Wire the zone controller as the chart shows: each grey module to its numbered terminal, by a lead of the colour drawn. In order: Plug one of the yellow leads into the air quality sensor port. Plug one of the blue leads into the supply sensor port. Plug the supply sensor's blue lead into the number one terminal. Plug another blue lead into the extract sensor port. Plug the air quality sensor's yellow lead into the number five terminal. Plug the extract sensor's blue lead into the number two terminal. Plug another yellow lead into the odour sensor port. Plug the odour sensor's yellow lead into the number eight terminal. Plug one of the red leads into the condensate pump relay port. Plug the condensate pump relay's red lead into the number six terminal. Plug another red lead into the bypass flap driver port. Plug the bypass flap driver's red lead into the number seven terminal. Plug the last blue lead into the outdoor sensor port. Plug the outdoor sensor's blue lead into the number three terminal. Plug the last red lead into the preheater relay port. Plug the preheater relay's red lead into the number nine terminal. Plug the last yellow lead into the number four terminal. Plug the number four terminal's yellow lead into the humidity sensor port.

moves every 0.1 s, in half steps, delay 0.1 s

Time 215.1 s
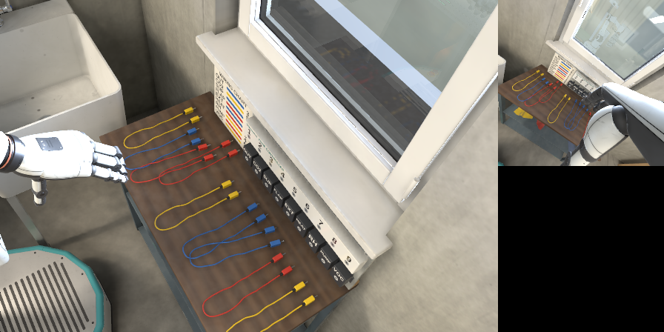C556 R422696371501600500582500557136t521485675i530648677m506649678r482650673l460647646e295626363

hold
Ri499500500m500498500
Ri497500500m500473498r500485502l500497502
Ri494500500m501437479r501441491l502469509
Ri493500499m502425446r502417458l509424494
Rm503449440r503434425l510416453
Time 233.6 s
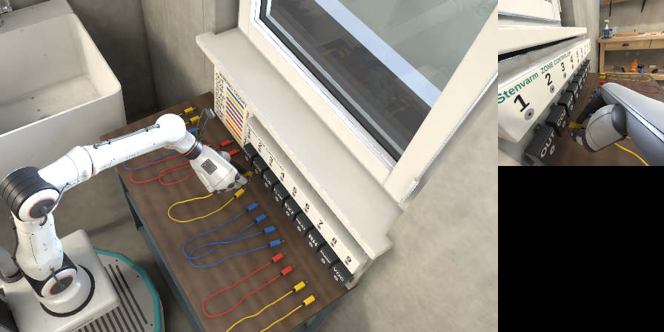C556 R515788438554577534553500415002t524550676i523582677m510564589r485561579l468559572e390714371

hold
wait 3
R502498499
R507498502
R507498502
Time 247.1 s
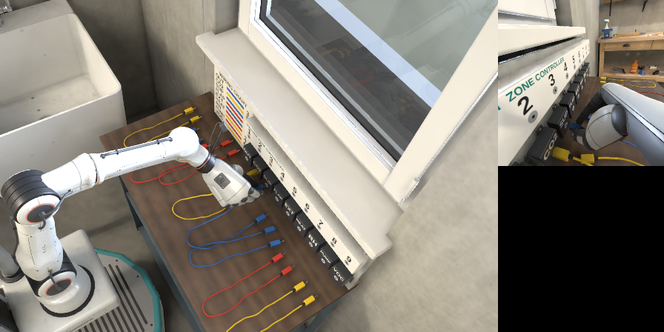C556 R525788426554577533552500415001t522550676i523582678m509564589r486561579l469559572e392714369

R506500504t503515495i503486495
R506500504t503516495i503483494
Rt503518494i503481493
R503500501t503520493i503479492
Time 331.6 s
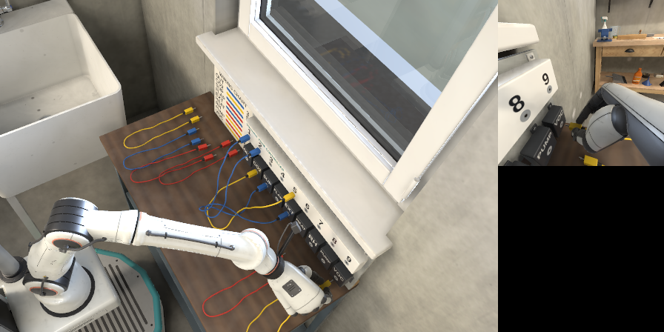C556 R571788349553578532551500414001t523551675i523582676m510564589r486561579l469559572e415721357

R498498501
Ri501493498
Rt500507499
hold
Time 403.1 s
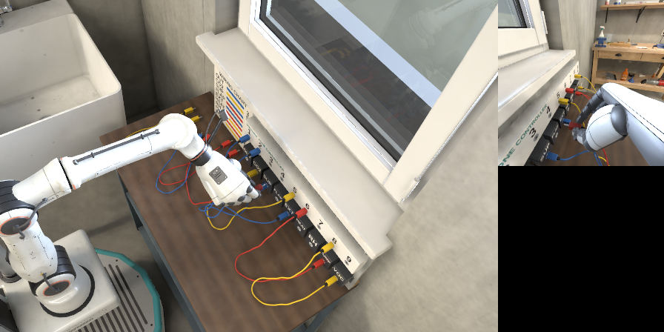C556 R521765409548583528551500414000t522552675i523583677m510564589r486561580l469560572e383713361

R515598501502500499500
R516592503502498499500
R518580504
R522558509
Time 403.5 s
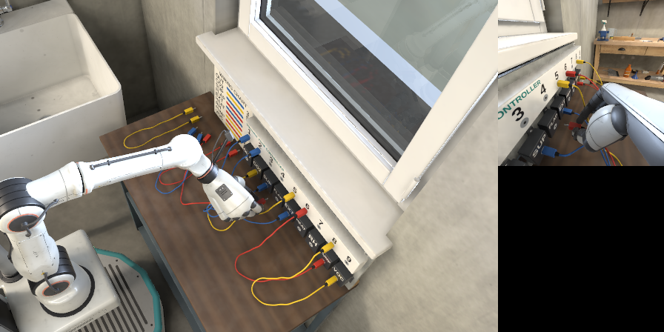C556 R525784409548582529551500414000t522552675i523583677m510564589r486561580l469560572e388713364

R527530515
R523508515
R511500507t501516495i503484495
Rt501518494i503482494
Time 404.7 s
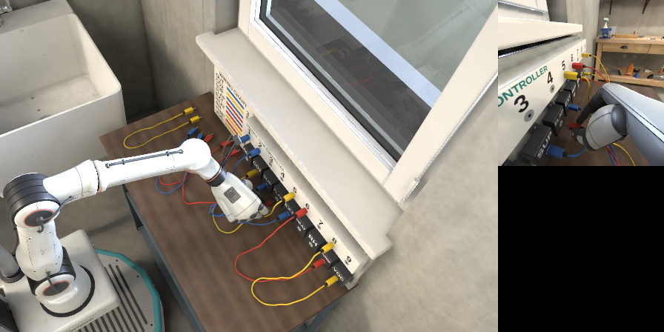C556 R530788412548582529551500414001t522552676i522583678m510564589r486562579l469560572e393714367

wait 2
R503498503501500497500
R508498505502502495500
R506498504
hold
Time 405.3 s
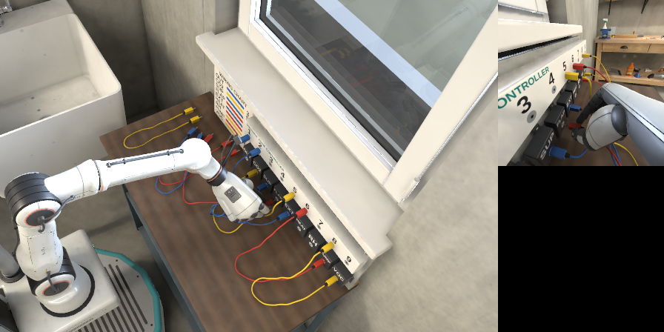C556 R531788413550581529550500414001t522552676i522583678m510564589r486562579l469560572e394714368

hold
hold
hold
hold
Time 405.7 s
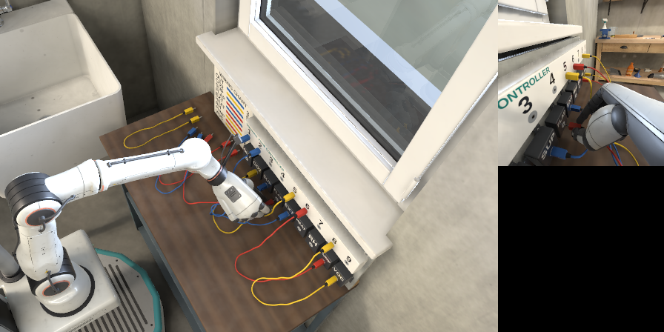C556 R531788413551581529550500414001t522552676i522583678m510564589r486562579l469560572e394714368

hold
hold
R503500501
R505500502
R506500504
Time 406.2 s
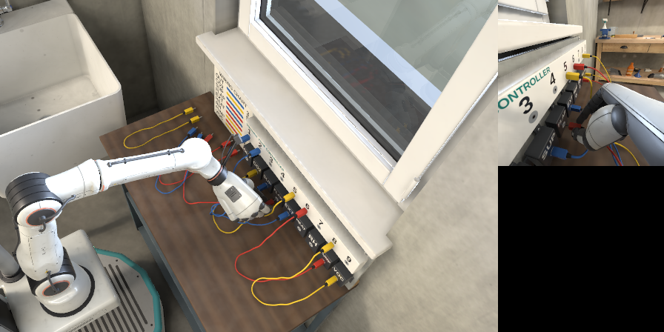C556 R532788413551581529550500414001t522552676i522583678m510564589r486562579l469560572e394715368

R503498503
R503498501
R505498502t501510497i502490497r499500500
R505500502t501512496i502487496
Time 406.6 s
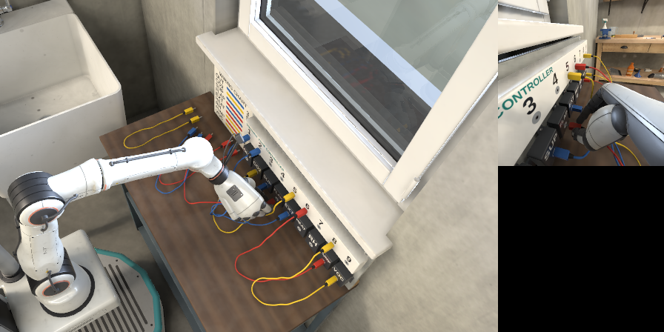C556 R533788414550581529550500414000t522552676i523583678m510564589r486562579l469560572e395715369

R505500502t501514495i502485495
R506500504t502516495i503483494
R507500506t502518494i503481493
Rt503520493i504479492
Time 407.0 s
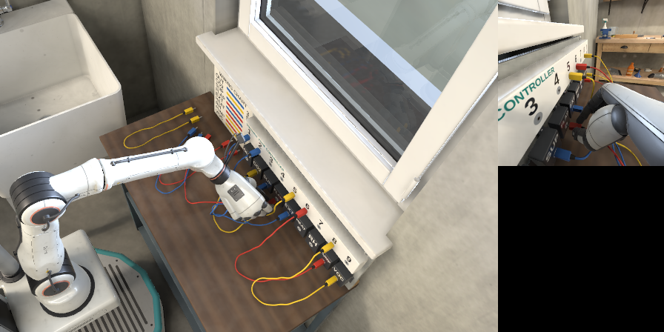C556 R534788414551581529550500413000t521553676i522583678m510564589r485561579l469560572e396715369

Rt502520493
hold
hold
hold
R500500500t502517495i503482494
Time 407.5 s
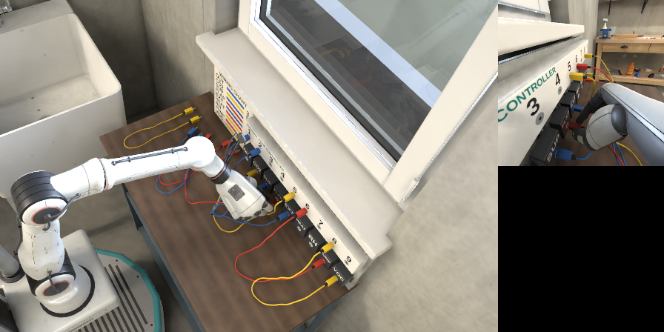C556 R534788414551581529550500413000t522553676i523583678m510564589r485561579l469560572e396715369

Rt502516495i502484494
R500500500t501510497i501489496m500500503r500499502l501499502
Rt500500499i500498499m499498510r500498504l501498505
Rt500493500i499505500m499500510r500497512l502496508
Rt500492501i499505501m499499512r500497510l501497509
Rt500492501i499505501
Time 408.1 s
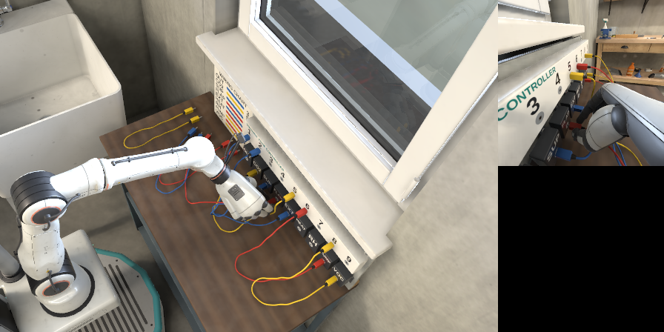C556 R534788414551581529550500414005t521548676i522586678m509563599r486558588l470556579e396715369

R497498497t500497500i499503500r500500503
R491502493503498497500r500500502l500500502
R484506487505496492500t500501500i500499500
R481508484505496490500
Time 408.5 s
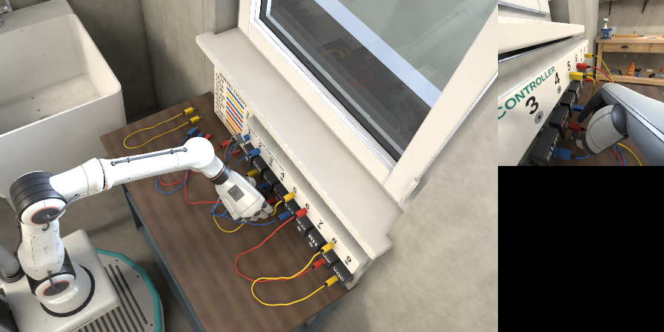C556 R532789413552579532552500414011t521544676i522590678m509562605r486557593l469555585e393714367

R482508486505496492500
R488504492
hold
hold
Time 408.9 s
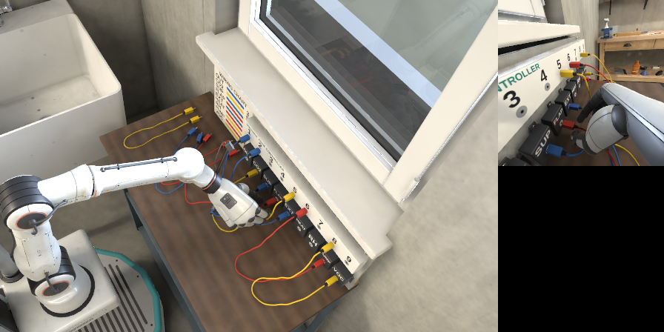C556 R530790412555576534553500415010t521544676i522589678m509562605r486557594l469555585e389714365

Rt500502500i500496500
Rt500504500i500494500
Rt500504500i501494500
Rt500504500i501494500
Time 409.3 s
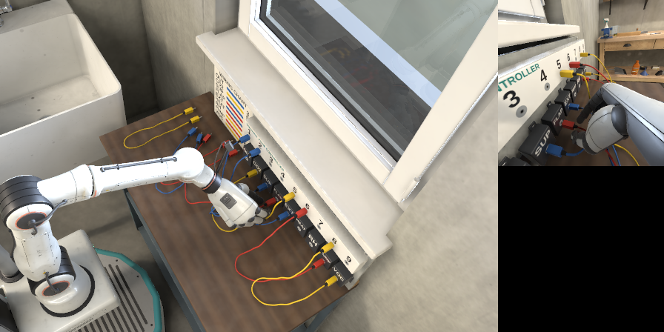C556 R530790412555576534553500415005t521547676i522584678m509562605r486557594l469555585e390714365

Rt500504500i501494500
Rt500504500i501494500
Rt500504500i501494500
Rt500504500
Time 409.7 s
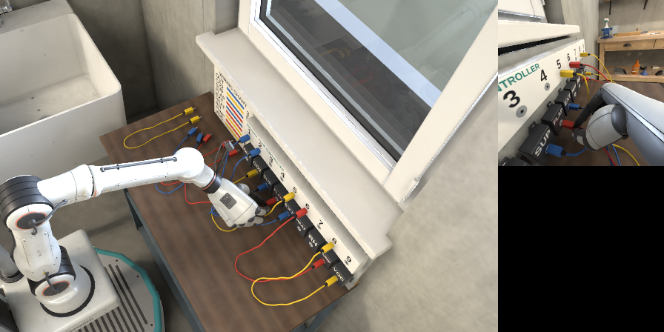C556 R530790412555576534553500415000t522551677i524578679m508562605r486557594l469555585e390714365

Rt500504499i500494498l501500499
Rt500509498i501489497m500500497r500500497l501501497
Rt501513496i502486495m501500495r500500496l501501496
R504498505t501509498i502490497r500500496l501501496
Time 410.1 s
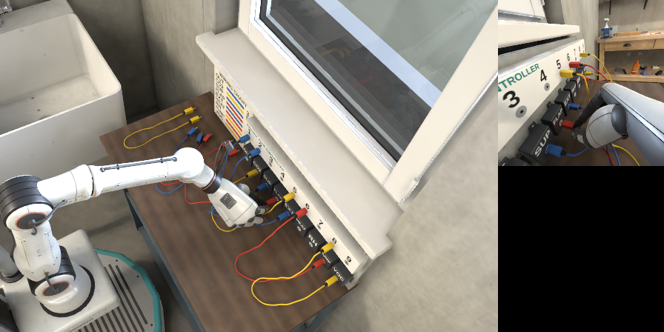C556 R530790412555576534553500415000t521552677i523576679m508562603r486557592l470556583e390714365

R511496511t500507498i501492497m500500495r500500496l501501496
R514494514i501491497m500500496r500501496
R515494516t502508498i502489497m500500496r500501496l500501497
Rt502509497i502488496m500500496r500501496l500501497
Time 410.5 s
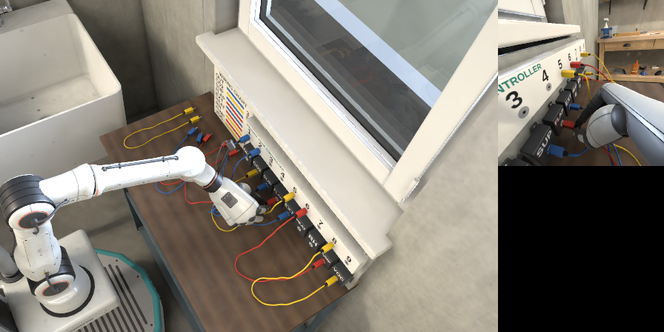C556 R531789413555577534552500415000t520553677i523577679m509562596r486558586l470557577e391714366

Rt502510497i502486496m500500496r500501496l500501497
R501496502t502511497i502485495m500500496r500501496l500501497
R496496495t503512497i503484495m500501497l500501497
R496496495m500501497r499502498
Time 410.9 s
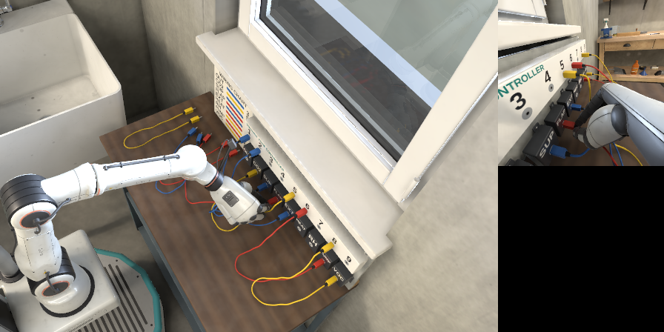C556 R531789413555577534553500415000t520554677i523576679m509562592r486559581l469559574e391714366

Rt502513496m500502498r499502498
Ri502484495
hold
hold
hold
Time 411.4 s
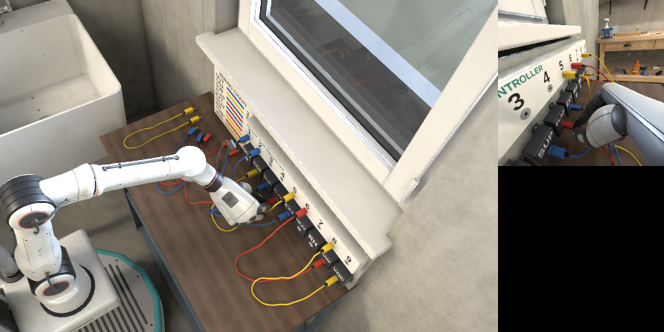C556 R531789412555576534553500415000t521553677i523575679m509564589r485560580l469559572e391714366

Rt501513496i502488496m500500501r500500501l500500501
Rt501505498i500498499m500498507r500499502l501497503
Rt500497499i499508499m500497511r500497509l501499506
Rt500495500i498513501m500500509r500497512l501498507
Rt501494500i499512499m500500509
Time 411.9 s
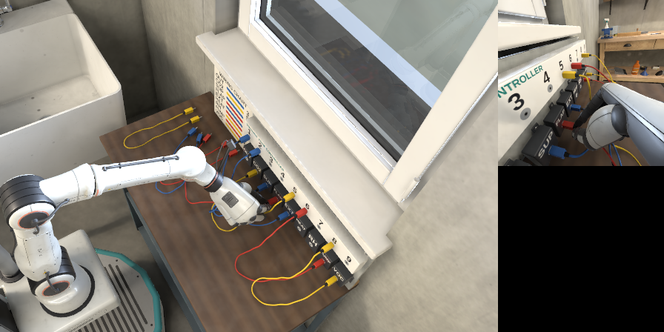C556 R531789412555576534553500415000t521550676i523581678m509562600r486557589l469557579e390714366

Rt500496500i499510499m500499506r500501504
Rt500499500i499507498m499500504r500500502l500500502
Rm499500502l500500502
Rr500500501l501500502
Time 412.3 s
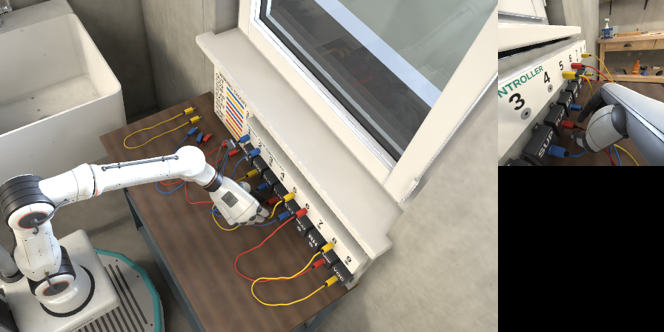C556 R531789412555576534553500415008t521546677i522589676m509563607r486557594l469556582e390714366

Ri499502501l501500502
Rm500499499
Ri499500502l500499502
Ri500499501m500499498
Ri500498501
Rt500498500i500499500
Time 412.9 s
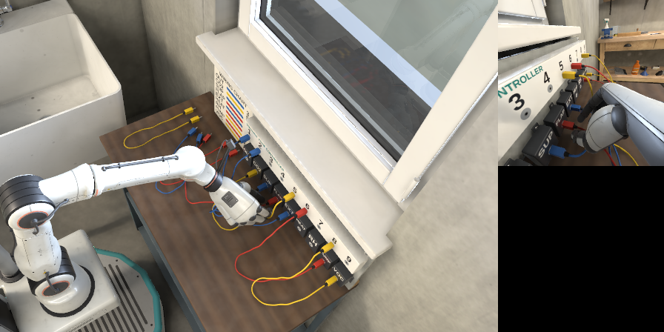C556 R531789412555576534553500415008t521546677i522589678m509561606r486557594l469555585e390714366

R491486493t500496500i499502500
R477468485t500499500i499500499
R471448481500498500500t500495500i499506499
R475438486500496500500t501500500i499503500
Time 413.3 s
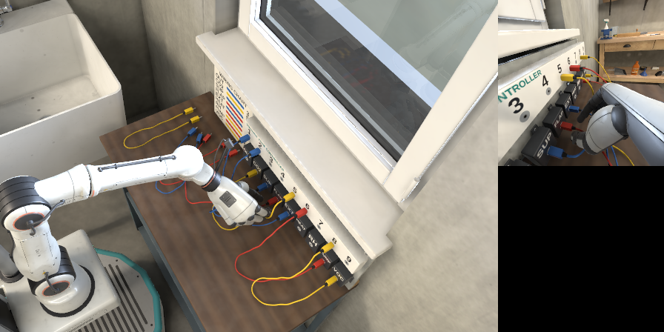C556 R528784410555576534553500415010t521544677i522589678m509562606r486557594l469555585e385713362

R480424493498492501500t500495500i499509500m500500499
R482412498498490501500t500499500i499506500
R483406500499488503500t500494500i499511500
R484410502499488503500t500498500i499506500
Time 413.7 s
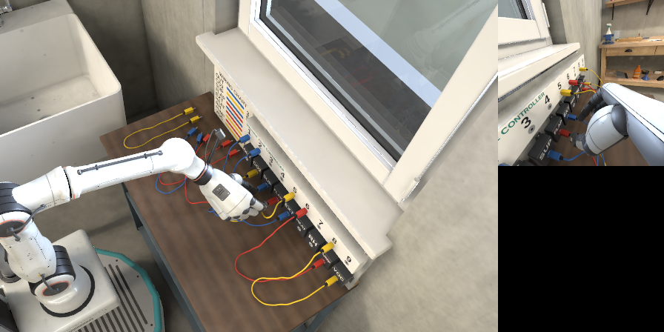C556 R523767409553577537558499418017t521540677i521595677m509562606r486557594l469555585e378712358

R479420512498488501500t500495500i500508500
R471436524498488501500i500501500
R460456541498488501500i500498501
R452476554499488503500
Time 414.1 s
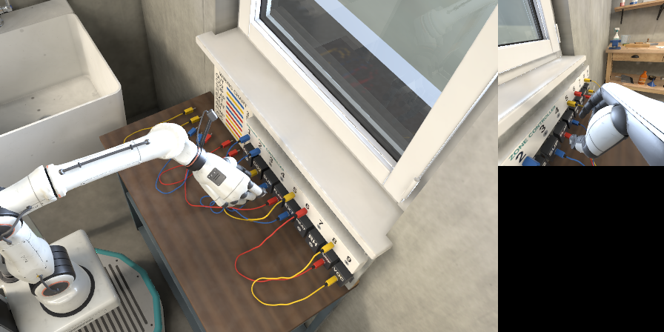C556 R517751413549578540565499424026t521535677i521602678m509562605r486557594l469555585e374713356

R446490565499486503500i500497500
R442496569500486500500
R439500572500488500500
R441502571499488503500
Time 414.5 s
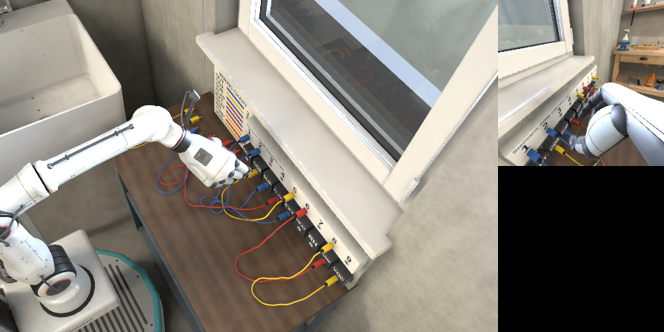C556 R505749428545578543571498430025t521535677i521600678m509561605r486557594l469555585e373713354

R440502574499486503500
R442500573499486503500
R441500571500486504500
R440500574501486504500
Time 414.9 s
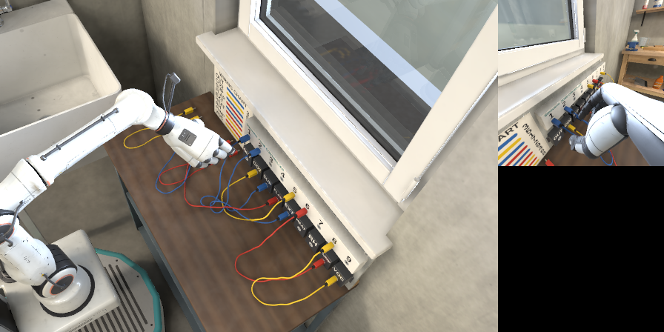C556 R493749444540580546577498437025t521534677i521599678m509561605r486557594l469555585e374713354

R440502574501486502500
R441502571499488503500
R444506568499486503500
R453516563501486502500
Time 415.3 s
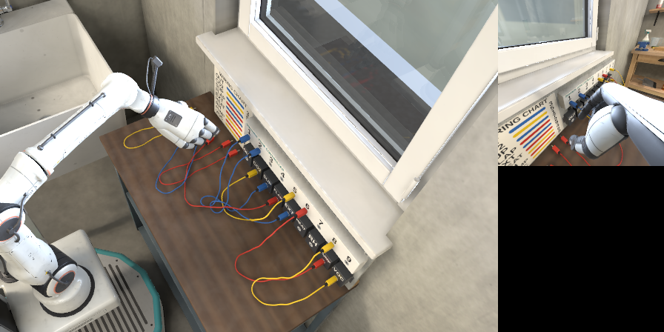C556 R480750461535581548583498444025t521534677i521599678m509561605r486557594l469555585e377712357

R466534551501486502500
R481554539499486503500
R493572528499488503500
R503584518501488502500
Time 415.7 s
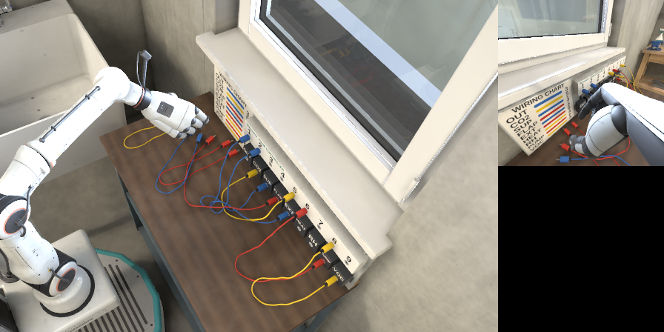C556 R473759472529582550588498452025t521534677i521599678m509561605r486557594l469555585e378712360

R509592512501488502500
R511594511501488502500
R509594512501488502500
R510592509499488503500
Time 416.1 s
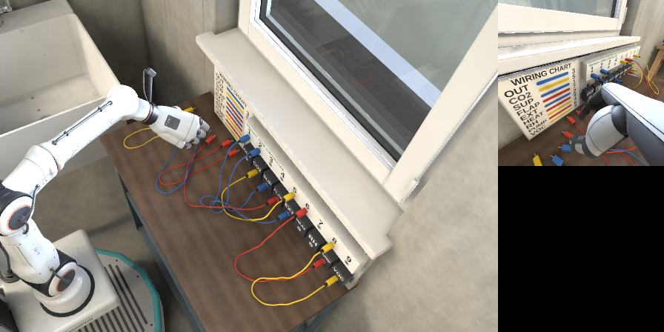C556 R474779476523582552592499460025t521534677i521599678m509561605r486557594l469555585e380713362

R507564506498492501500
R503528501
R501502497502500499500
hold
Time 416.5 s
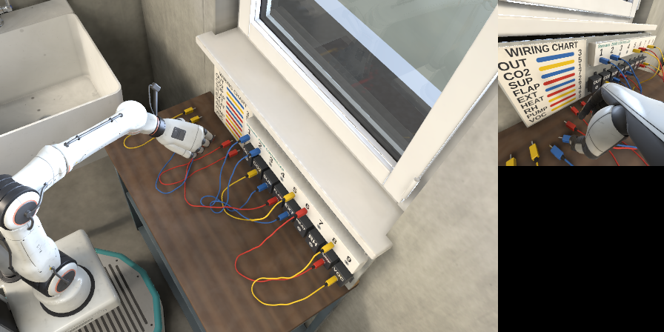C556 R475790477521583552594499465025t521534677i521599678m509561605r486557594l469555585e381713365

hold
R514512503500516500500t500502500i500498500
R528528511500530500500t500503499i500497499
R532536516500536500500t501510498i501490498m500500498r500500497l501501498
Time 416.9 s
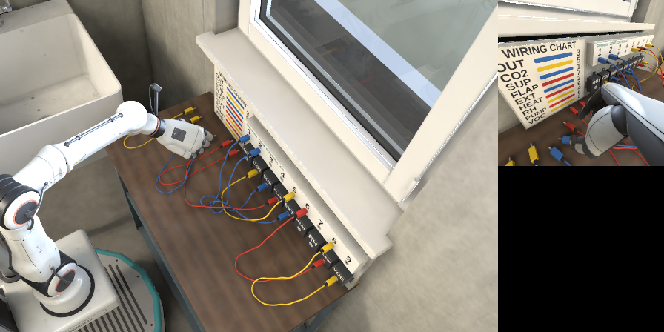C556 R478792477524582551590500457023t521535677i521599678m509561605r486557594l469555585e384714370

R528532513500534500500t500504500i500496500m500500501r500500499l501500500
R520528507500522500500r500500501
R510526505500510500500t499500501i499499501
R504524500t500503500i500496500
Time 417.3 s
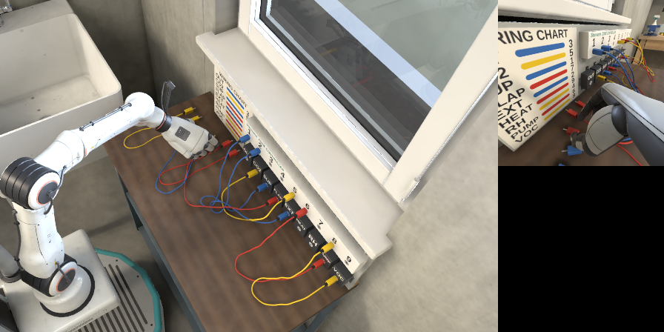C556 R484799480534583545580500440016t521540676i522595678m509561605r486557594l470555585e389716381

R503522501i500495500
R502512499t500505499i500495499m500501499r500500499l500501499
Rt500511497i501489497m500500496r500500496l500501497
Rt501520494i503481494m500499495r500500496l501500496
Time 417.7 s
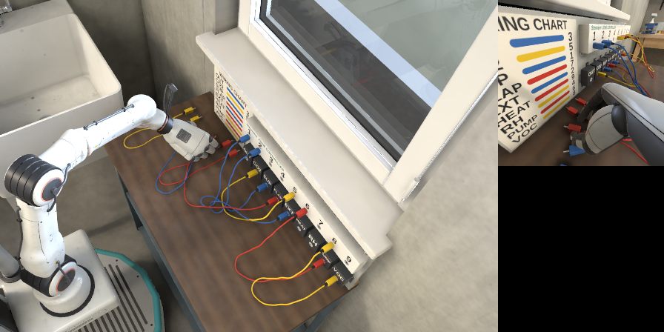C556 R484802480534582545580500439007t523546676i522587677m509562604r486557593l470556583e390717382

Rt501519494i503483494m500500495r500500496l501501496
Rm500500495r500500496l501501496
Rm500500496r500500496l501501497
Rt500515496i502487496m500500496r500501496l500501497
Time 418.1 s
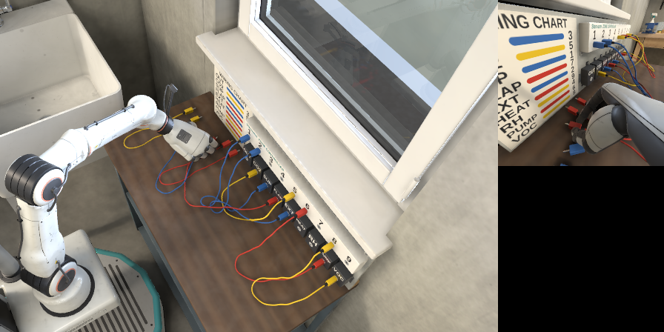C556 R484802480534582545580501439000t524551674i523582676m509562598r486557588l470557579e390717382

Rt499515496m500500496r500501496l500501497
Ri502486495m500500496r500501496l500501497
R497490493t499516495i502484495m500500496r500501496l500501497
R492464486500502500500
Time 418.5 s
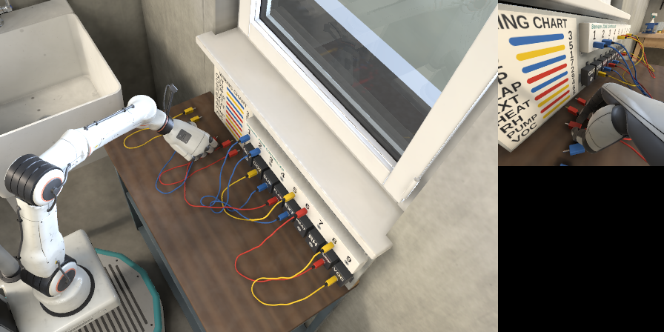C556 R484802480534582545580500439000t524552675i523582676m509562593r486558583l470558575e389716381

R494436479499506498500t501513496i502486496m500501497r499502498l500501498
R499424468500510500500t501511497i501489496m500502498r499502498
R505422462500512500500t502513496i502487495
R513418455500512500500t502516495i503485494r500502499
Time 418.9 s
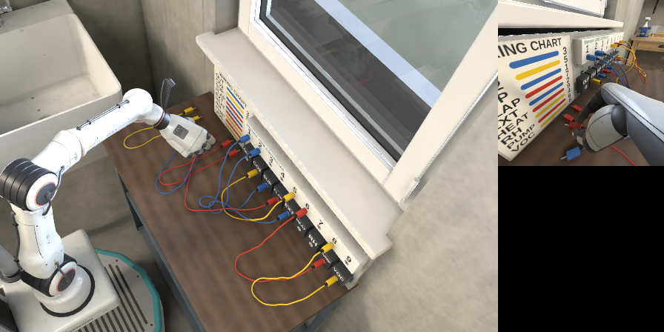C556 R484787474537582543575500434000t523551675i523582677m510564589r486560580l469559572e386715375

R516416451498514501500t502517494i503484494
R516414447498514501500t501518494i502483494
R517414449500514500500t502518494i502483494
R517414449500516500500
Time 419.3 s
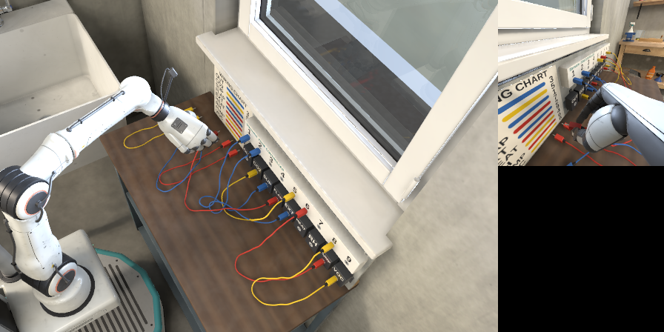C556 R486771464540583539570500428000t523552675i523582677m510564589r486561579l469559572e384713369

R521420447500516500500
R524430444500514500500
R532446439500512500500
R544464430
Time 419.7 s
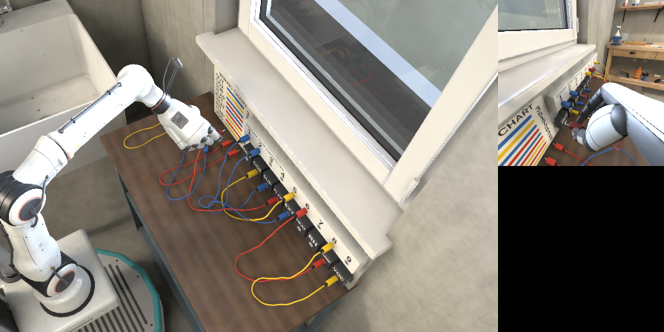C556 R491755452544582535562501421000t523552675i523582677m510564589r486561579l469559572e383713366

R553480425497504499500
R555490419499504498500t502515495i503484494
R557496419t502517495i503482494
R559496418499504498500
